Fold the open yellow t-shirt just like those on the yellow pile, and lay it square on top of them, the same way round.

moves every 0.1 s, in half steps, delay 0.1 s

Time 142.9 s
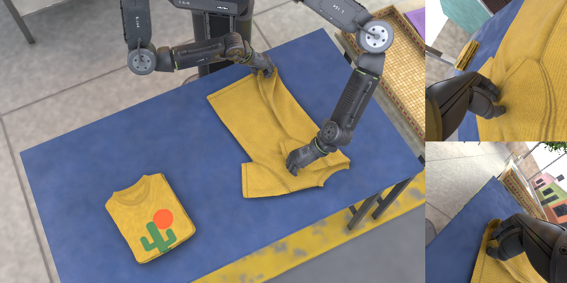C565 R533869494504599487597500526018t513524605i518554605m503555605r489554602l477555592e436824481 L559870403501599486599500513019t512476605i517440606m504449606r489450602l477447592e605779461

Rt500506500i500494500m500496501r500494500l500495500 Lt501492499i500501500m500506499r500506500l500505500
Rt500506500i500494500m500496501r500494500l500495500 Lt500491499m500506499r500506500l500505500
Rt500506500i500494500m500495500r500494500l500495500 Lt500490499m500506500r500506500l500505500
Rt500506499i500493499m500494499r500494500l500495500 Lm500505500r501505499l500505500
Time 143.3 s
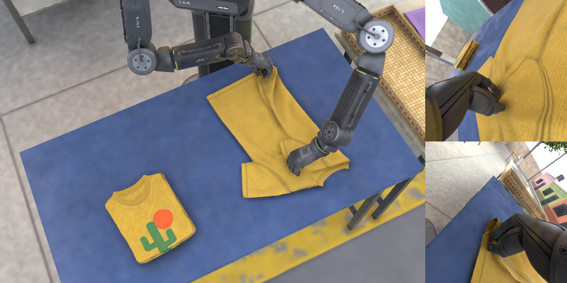C565 R533869494504599487597500526006t513531605i518548606m503551606r489546603l476549592e436824481 L559870403502599486599500513011t512471606i517439606m504456605r489457603l476453592e605779461

Rt500507499i500492498m500494499r500494500l501495500 Lt501492498i500503500m500503499r500500499
Rt500508499i500492498m500494500l501494500 Lt503474489i500514497m500507496r500496500l501499500
Rt500504499i500497499m500494500 Lt506460477i500522493m501512493
Rm500493499 Lt507457469i500525490m502515491
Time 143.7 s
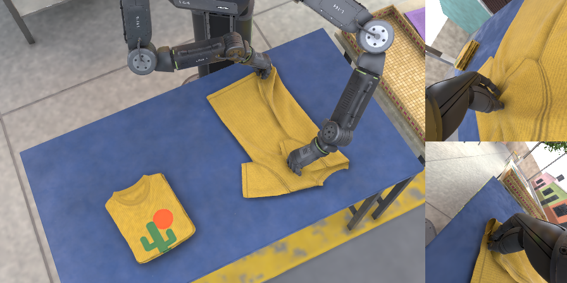C565 R533869494504599487597500526000t513532606i518545606m503546606r489540603l477543592e436824481 L559870403502599486599500513005t512466605i517442605m503457606r489459602l476457592e605779461

Rt500510497i499495498m500496498 Lt505464473i499519492
Rt502528488i498485494m501493495
Rt505542476i497477489m501489493 Lt503468475m502510494
Rt507547468i497473485m501486491
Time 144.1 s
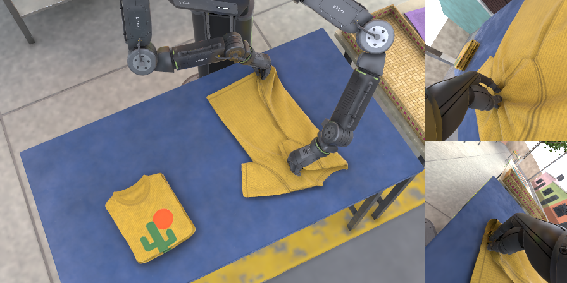C565 R533869494504599487597500526000t513532606i518545606m503544606r489539603l477540592e436824481 L559870403502599486599500513000t515456602i519445605m503462604r489456603l477455592e605779461

Li499522491r500501500
hold
hold
Lt504471477
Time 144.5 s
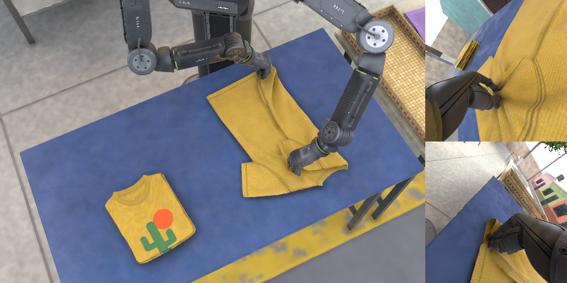C565 R533869494504599487597500526000t514535605i518545606m504543605r489539603l477540592e436824481 L559870403502599486599500513000t515453600i520444605m504468601r489457603l477455592e605779461

Lt506481485m500502499
Lt504493495i497511495l500501500
Lt503496498m500501500
Lt503495497r500501500
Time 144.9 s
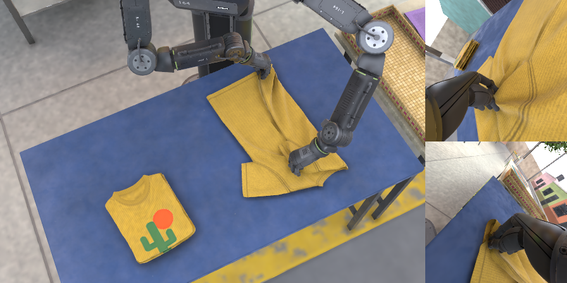C565 R533869494504599487597500526000t514535605i518545606m504543605r489539603l477540592e436824481 L559871403502599486599500513000t514434589i519458600m505471599r489457603l477456592e605780461

Lt504494496l500501500
hold
R500498503 L500494503t504493495
R500494503500500497500 L501488504
R500488503501500493500 L501478504
R500480503503498489500t506544469 L503468506t504493494i498508497m500502499
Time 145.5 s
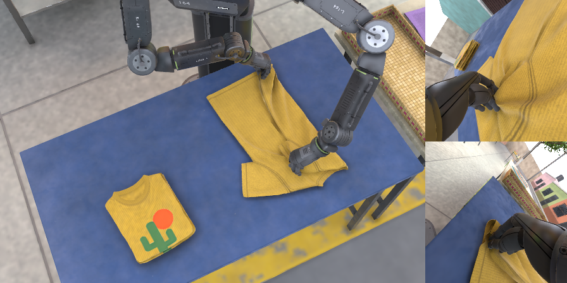C565 R533869494504599487597499526000t514535605i518545606m504543605r489539603l477540592e436824481 L559870403502599486599500513000t513434590i519457601m505471599r489458603l477457592e605779461

R501476504503498486500 L506460506
R501474504504498484500 L506456509
R500476506503498486500 L506458506i497509496
R501480504503498489500 L503466506r500501500
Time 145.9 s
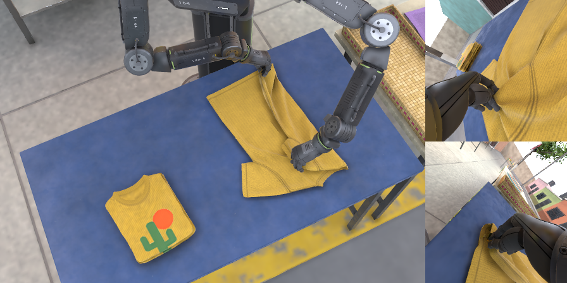C565 R533865494512599490596491527000t514535605i518545606m504543605r489539603l477540592e433823481 L560863404502599486599500513000t513434590i519457601m504471600r489458603l477457592e607776464

R501486504503498492500 L501476504
hold
Li500510495
hold
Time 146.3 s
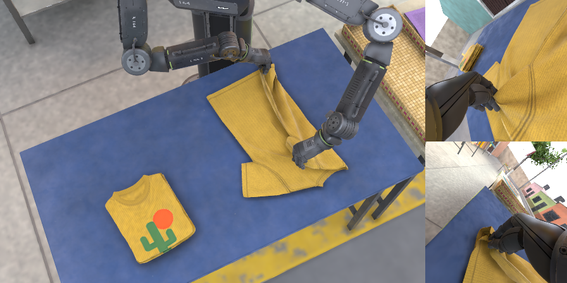C565 R534863495517598491595486528000t514535605i518545606m504543605r489539603l477540592e431823480 L561860404502599486599500513000t511434590i517457601m505471600r489459603l477457592e609773465

L500498503
Li499508496
Lt505493494
L499498501
Li498507497
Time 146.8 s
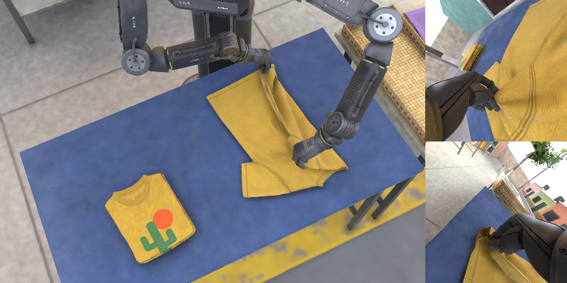C565 R534863494517598491595486528000t514535605i518545606m504543605r489539603l477540592e431823480 L561860404502599486599500513000t513433590i519459600m505471599r489459603l477457592e609773465

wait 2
Ll500501500
hold
R497498503 L500494503
R497494503500500497500 L504488507
R499488504500500494500 L511478511
R501480504500498492500 L518468516
R503474506503498489500e493494490 L528458520
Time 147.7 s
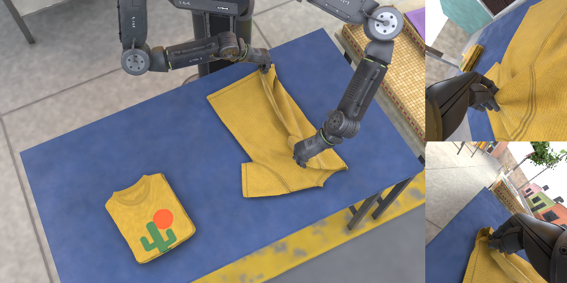C565 R534862495518598491595485528000t514535605i518545606m504543605r489539603l477540592e431823481 L562858405502599486599500513000t513433590i519458601m505471599r489459603l477458592e610772466

R504470507503498486500 L537450526
R506470509504498484500 L544448530
R507470510506498483500 L548452534
R508472511506498483500 L551458537
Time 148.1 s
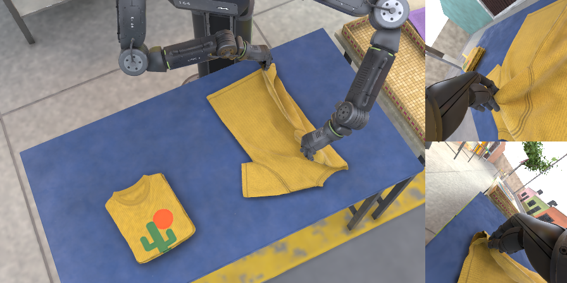C565 R535857495525596493593477528000t514535605i519546606m504543605r489539603l477540592e429823480 L568851409502599486599500513000t513433590i519458601m505471599r489459603l477458592e613767473

R510476513504498484500 L553466537
R513478513504498484500 L555474539
R515482516503498486500 L558480539
R518484516503498486500 L559484540
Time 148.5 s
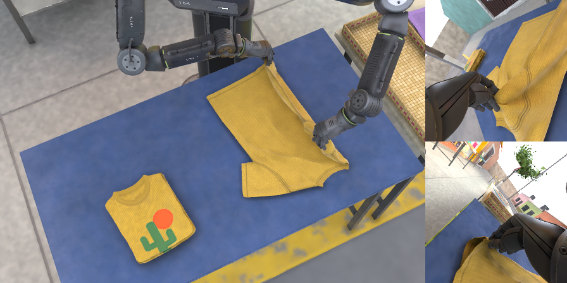C565 R537853497534594496590468529000t514535605i519546607m504543605r489539603l477540592e428823480 L577845414502599486599500513000t513433590i519458601m505471599r489459603l477458592e616761481

R520486517503498486500 L561486541
R521490519503498486500 L559490540
R521498519503496486500 L555498539
R523506517504496487500 L552508536
